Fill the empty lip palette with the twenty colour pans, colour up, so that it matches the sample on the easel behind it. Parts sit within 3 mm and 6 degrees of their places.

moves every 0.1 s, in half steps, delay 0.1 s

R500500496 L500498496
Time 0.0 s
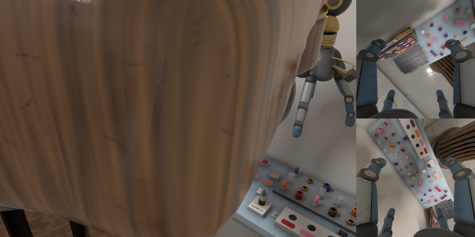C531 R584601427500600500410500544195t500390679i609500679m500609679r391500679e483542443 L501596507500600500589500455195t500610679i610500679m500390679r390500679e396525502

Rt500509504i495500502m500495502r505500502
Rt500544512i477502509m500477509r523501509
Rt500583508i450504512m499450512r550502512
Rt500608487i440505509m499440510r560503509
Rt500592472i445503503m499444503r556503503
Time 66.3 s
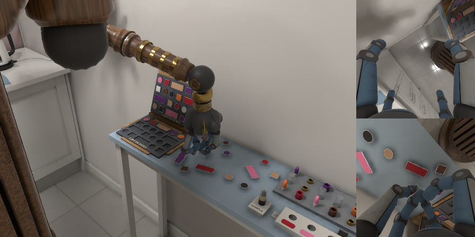C531 R521664470508599508428500570007t500491679i534500632m500518678r517500649e424566503 L403596578500600500589500455195t500610679i610500679m500390679r390500679e301526553

R421500572500496502500
R421500574
R421500572
R421498572502498500500
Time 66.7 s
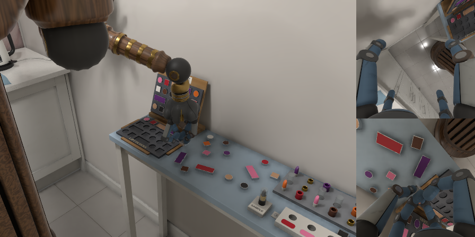C531 R503665487507599507427500569007t500491679i534500632m500518678r517500649e403556497 L402596578500600500589500455195t500610679i610500679m500390679r390500679e301526553

R421498572
R423500572500498502500e440474465
R423500572500496502500e446478466
R423500572
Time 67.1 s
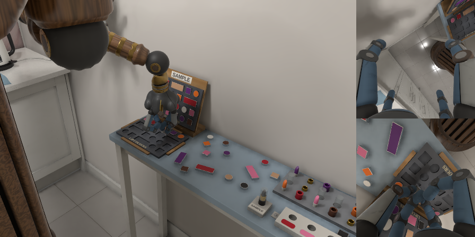C531 R485665503507599507426500568007t500491679i534500632m500518678r517500649e387549489 L402596578500600500589500455195t500610679i610500679m500390679r390500679e301525553

R424498570502498500500
R430498563
R440502554502498500500
R453504543
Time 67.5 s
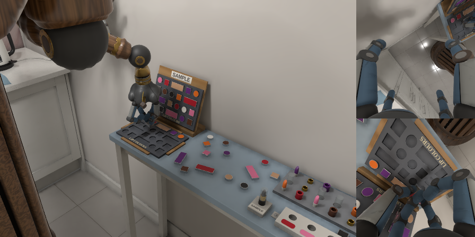C531 R468665519507599508425500567007t500491679i534500632m500518678r517500649e378543482 L402596578500600500589500455195t500610679i610500679m500390679r390500679e301525553

R466506532
R478508520
R485510510
R494508503
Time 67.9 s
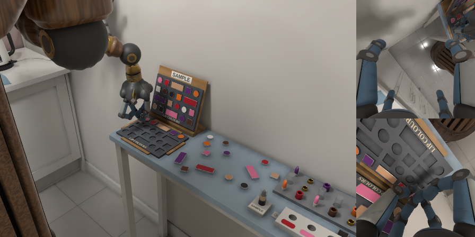C531 R460666527507599508425500566007t500491679i534500632m500518678r517500649e375543479 L403596578500600500589500455195t500610679i610500679m500390679r390500679e302525553

R498504500
R500502498
hold
hold
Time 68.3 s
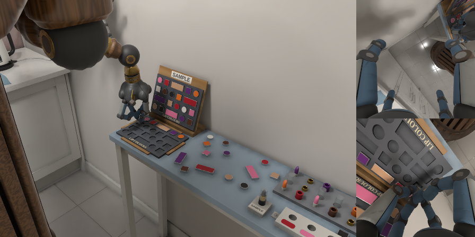C531 R458668528507599508425500566007t500491679i534500632m500518678r517500649e375544479 L403596578500600500589500455195t500610679i610500679m500390679r390500679e301525553

hold
hold
R500500496500498500500
R498504496
R498508496
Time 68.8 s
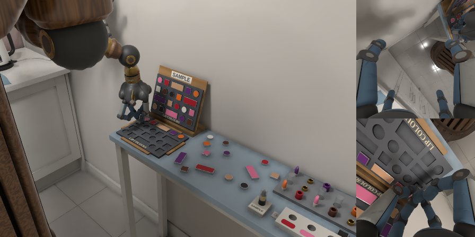C531 R458668528507599508424500565007t500491679i534500632m500518678r517500649e375544479 L403596578500600500589500455195t500610679i610500679m500390679r390500679e301525553

R500510498
R502510498
R502508496
hold
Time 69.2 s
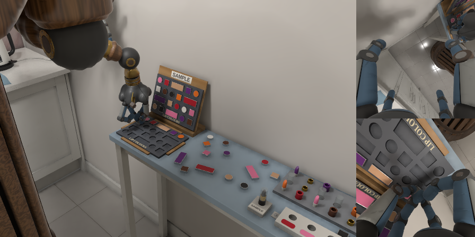C531 R458670528507599508424500565007t500491679i534500632m500518678r517500649e375545479 L403596578500600500589500455195t500610679i610500679m500390679r390500679e301525553

hold
hold
Rt500496500m500503500
hold
Rt500495500
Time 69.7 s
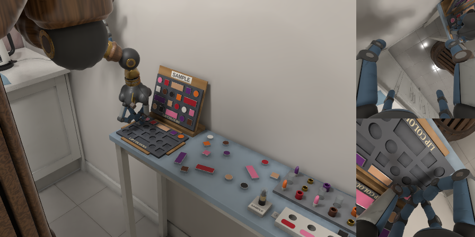C531 R458671528507599508424500565009t500490678i534500632m500518677r517500649e375546480 L403596578500600500589500455195t500610679i610500679m500390679r390500679e301525553

Rt500495501m500503500
R500498498t500495500m500503500
Rt500495500
Rt500495500m500501501
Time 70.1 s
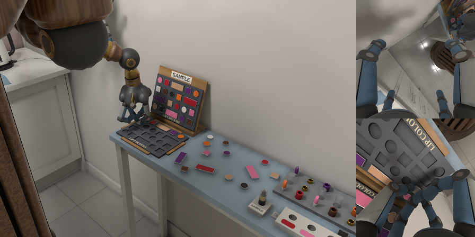C531 R458671528507599508424500565019t500483678i534500632m500522678r517500649e375546480 L403596578500600500589500455195t500610679i610500679m500390679r390500679e301525553

Rt500495501
hold
Rt500498500
hold
hold
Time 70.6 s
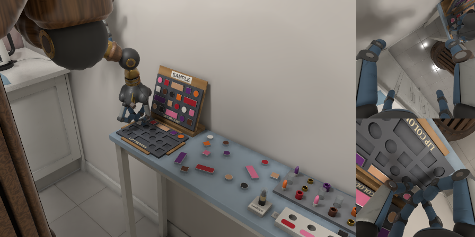C531 R458671528507599508424500565025t500478679i534500632m500523678r517500649e375546480 L403596578500600500589500455195t500610679i610500679m500390679r390500679e301525553

R502492496
R507482495500502500500
R519474488500504500500
R532470482500506498500
R550470471502510498500
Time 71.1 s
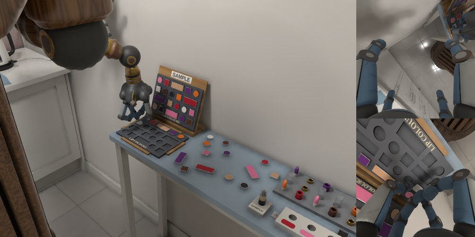C531 R460667527507599508425500567025t500478679i534500632m500523678r517500649e376543480 L402596578500600500589500455195t500610679i610500679m500390679r390500679e301525553

R563474457502512496500
R575482444504514496500e522512519
R580490435504518496500e528518523
R581496429503518494500
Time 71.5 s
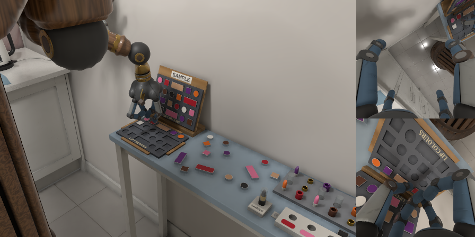C531 R474662519510599510431500573025t500478679i534500632m500523678r517500649e379542483 L403596578500600500589500455195t500610679i610500679m500390679r390500679e301526553

R581498429503518494500
R583500429505518494500
R584500433505518494500
R589500440503518494500
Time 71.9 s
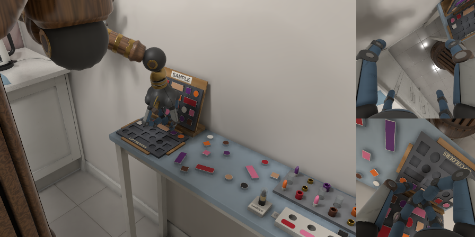C531 R492661504515598511442500582025t500478679i534500632m500523678r517500649e388547489 L402596578500600500589500455195t500610679i610500679m500390679r390500679e301526553

R594498448503518494500
R597500459503518494500
R602500473503516494500
R604498486500514496500
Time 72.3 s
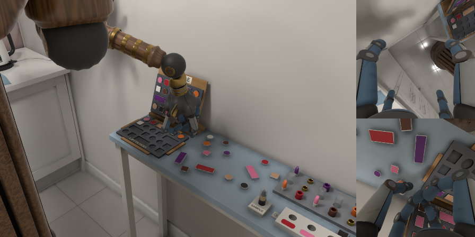C531 R513661493520597511454500589025t500478679i534500632m500523678r517500649e404553498 L403596578500600500589500455195t500610679i610500679m500390679r390500679e301526553

R603498496500514496500
R592502502503512494500
R578504507502508496500
R557506509502506496500
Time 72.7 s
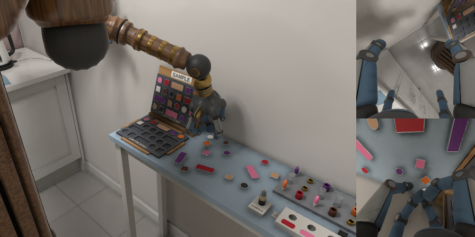C531 R536662492524597509464500593025t500478679i534500632m500523678r517500649e423557505 L403596578500600500589500455195t500610679i610500679m500390679r390500679e301526553

R540508507500504496500e528518503
R522510504500502498500e516520500
R510508501
hold
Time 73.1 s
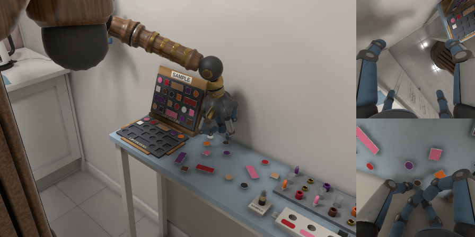C531 R545664494526596509467500594025t500478679i534500632m500523678r517500649e431560506 L403596578500600500589500455195t500610679i610500679m500390679r390500679e301526553

hold
hold
R500512498
R502524500500502500500
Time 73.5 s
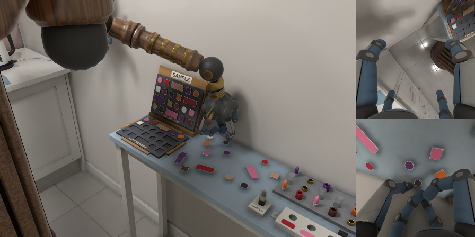C531 R546665494526596509467500594025t500478679i534500632m500523678r517500649e432561506 L403596578500600500589500455195t500610679i610500679m500390679r390500679e301526553

R502528500
R502528498
R500524496
R500514496
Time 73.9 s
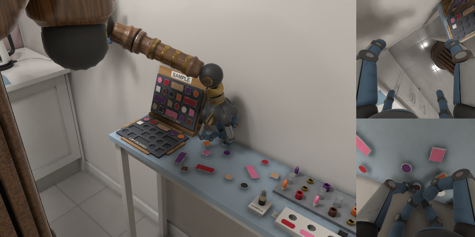C531 R546671494526596508468500595025t500478679i534500632m500523678r517500649e432564505 L403596578500600500589500455195t500610679i610500679m500390679r390500679e301526553

hold
R500500498
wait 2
Rt500504500m500497500
Rt500506499m500495499
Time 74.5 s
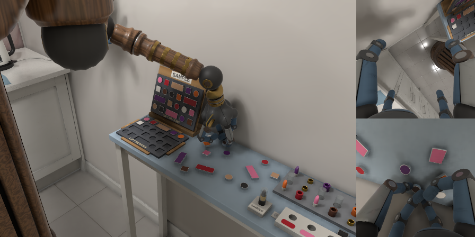C531 R546672495526596509468500595025t500478679i534500632m500523678r517500649e433566505 L402596578500600500589500455195t500610679i610500679m500390679r390500679e301526553

Rt500506499
R500500496t500506499m500494498
Rt500506499m500494498
Rt500506499m501494497
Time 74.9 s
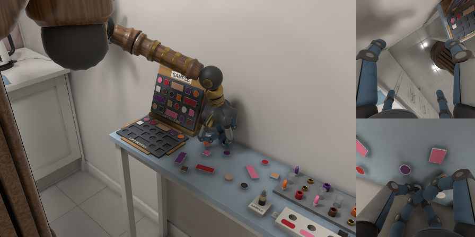C531 R546672494526596509468500595014t500484678i534500632m500518678r517500649e433566505 L403596578500600500589500455195t500610679i610500679m500390679r390500679e301526553

Rt500506499m501494497
Rt500506499
Rt500506498
Rt500508496
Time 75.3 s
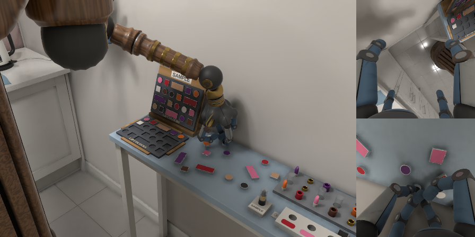C531 R546672494526596508468500595007t500489678i534500632m500516677r517500649e433566505 L402596578500600500589500455195t500610679i610500679m500390679r390500679e301525553

hold
Rt500507497m500493496
hold
R500498498
R500496500
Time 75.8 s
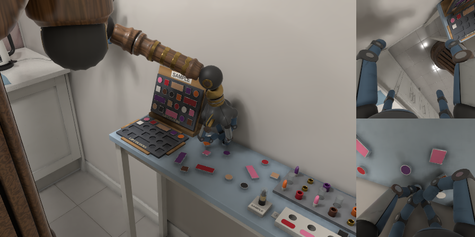C531 R546672494526596508468501595007t500491678i534500632m500517678r517500649e433566505 L403596578500600500589500455195t500610679i610500679m500390679r390500679e301526553

R500490498
R496484496
R487480492
R477480491
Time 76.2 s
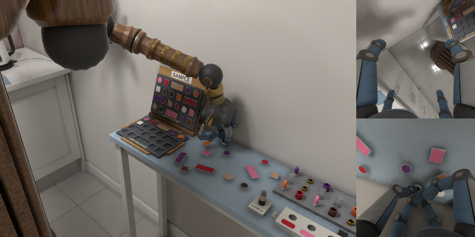C531 R545670494526596508468500595007t500491678i534500632m501517678r517500649e432564505 L403596578500600500589500455195t500610679i610500679m500390679r390500679e301526553

R463480488500502500500
R449482486500504500500
R435486485500504500500
R423492487500504500500
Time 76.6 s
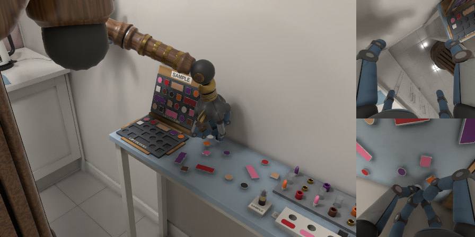C531 R537666492526596508469500595007t500491678i534500632m501517678r517500649e423560504 L403596578500600500589500455195t500610679i610500679m500390679r390500679e301525553

R410496492500506500500
R403500501500508500500
R402500513500508502500
R407500526500508502500
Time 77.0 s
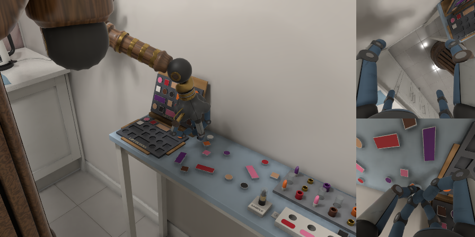C531 R518665491527596508474500596007t500491678i534500632m501517678r517500649e405554498 L402596578500600500589500455195t500610679i610500679m500390679r390500679e301525553

R411500538500510502500
R416500547500510502500
R419500555500508500500
R423500560500508500500e465454474
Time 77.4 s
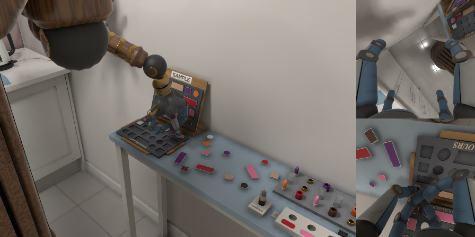C531 R497665499527596506481500598007t500491678i534500632m501517678r517500649e389543490 L402596578500600500589500455195t500610679i610500679m500390679r390500679e301525553

R424500564500510502500e470464477
R425500562500510502500e476472479
R430500550500508500500
R439500541500506500500
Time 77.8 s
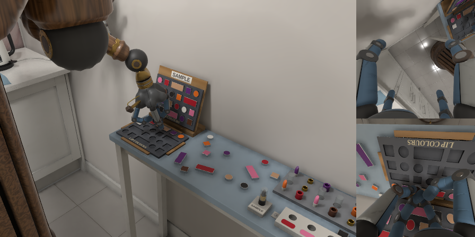C531 R480665513527596503488500599007t500491678i534500632m501517678r517500649e381534484 L402596578500600500589500455195t500610679i610500679m500390679r390500679e301526553

R451506527500506502500
R462508518
R473508511502502500500
R483508504502502500500
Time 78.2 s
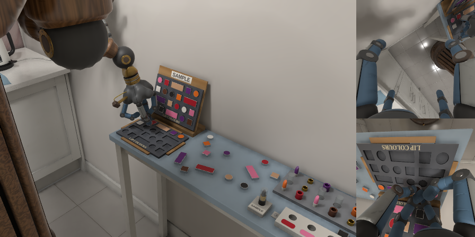C531 R468666521527596502492501600007t500491678i534500632m501518678r517500649e377533480 L402596578500600500589500455195t500610679i610500679m500390679r390500679e301525553

R492508499
hold
R500502498
hold
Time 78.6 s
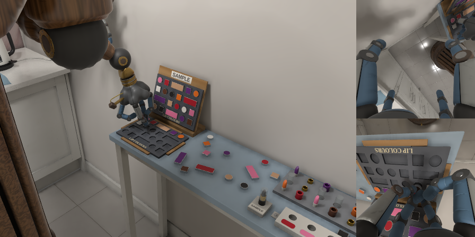C531 R465668521528596502493500600007t500491678i534500632m501518678r517500649e375534479 L403596578500600500589500455195t500610679i610500679m500390679r390500679e301525553

hold
hold
R500502496500502500500
R500504496
R500508496
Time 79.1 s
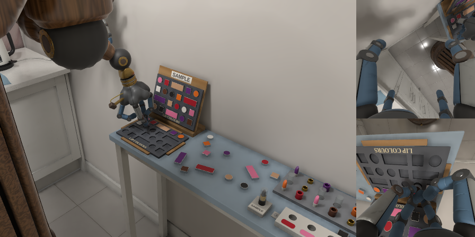C531 R465668521528596502493500600007t500491678i534500632m501518678r517500649e376534479 L402596578500600500589500455195t500610679i610500679m500390679r390500679e301525553

R502510496
R502510496
R500506498
R500502498
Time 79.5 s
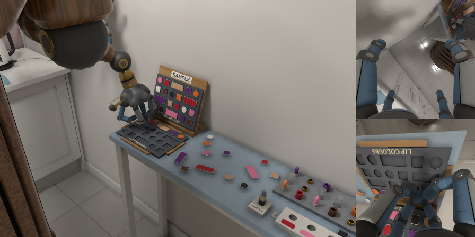C531 R465670521528596502494500600007t500491678i534500632m501518678r517500649e376536480 L403596578500600500589500455195t500610679i610500679m500390679r390500679e301525553

hold
R502500496
hold
hold
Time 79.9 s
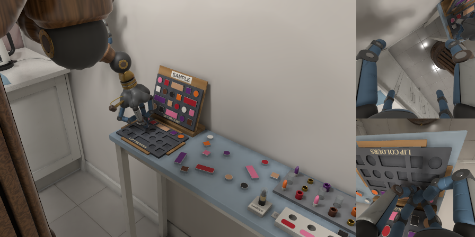C531 R465671521528596502494500600007t500491678i534500632m501518678r517500649e376537480 L402596578500600500589500455195t500610679i610500679m500390679r390500679e301525553

hold
Rt500496500m500503500
hold
Rt500495500
Rt500495501m500503500
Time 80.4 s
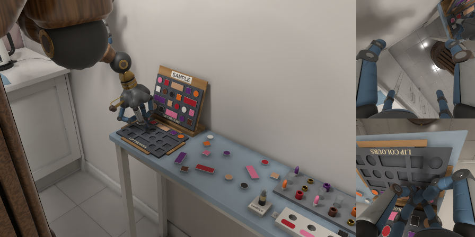C531 R465671521528596502494500600010t500489678i534500632m501519677r517500649e376537480 L403596578500600500589500455195t500610679i610500679m500390679r390500679e301525553

Rt500495501m500503500
Rt500495500
Rt500495500m500501501
Rt500495500
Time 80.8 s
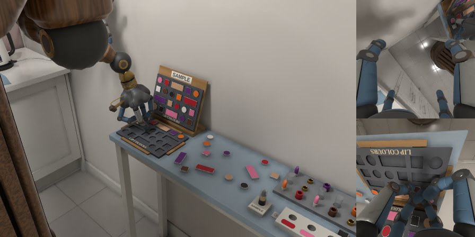C531 R465671521528596502494500600020t500483679i534500632m501522678r517500649e376537480 L403596578500600500589500455195t500610679i610500679m500390679r390500679e301525553

hold
hold
R502490496m499500500
R505482493500498500500
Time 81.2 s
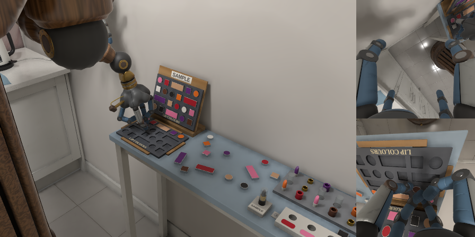C531 R465671521528596502494500600025t500478679i534500632m501522678r517500649e376537480 L403596578500600500589500455195t500610679i610500679m500390679r390500679e301525553

R514474481500496502500
R525470471500492502500
R543470459500488504500
R554474446499484506500
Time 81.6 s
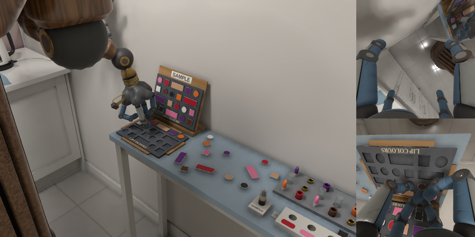C531 R468666518527596503490500599025t500478679i534500632m500523678r517500649e377532480 L402596578500600500589500455195t500610679i610500679m500390679r390500679e301525553

R566482433499482506500
R577490424499478506500
R579494420497476506500
R578498420497478506500
